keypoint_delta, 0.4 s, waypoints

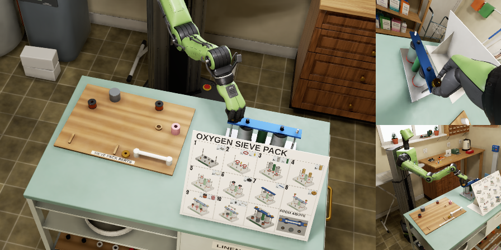R 215 1347 1142, 0 100 0, 50 0 -87, 13, tips 16 27 125, 16 66 125, 7 45 70, -10 42 62. Base. Camera 1500, 3 78 63, 100 -4 0

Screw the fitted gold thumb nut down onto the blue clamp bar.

R500498501497501505503501493t497495500i503505500m500500499r500500499 B500500500
